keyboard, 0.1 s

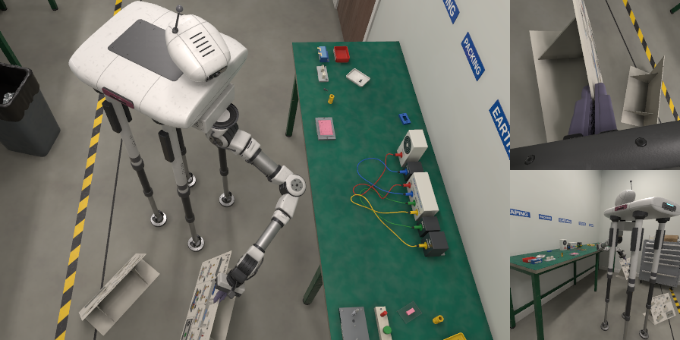R -95 1722 420, -52 76 -40, -85 -49 18, 3. Base. Camera 2375, 3 86 51, 100 -3 0

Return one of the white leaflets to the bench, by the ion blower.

> d9 r21 s8 e1 x3
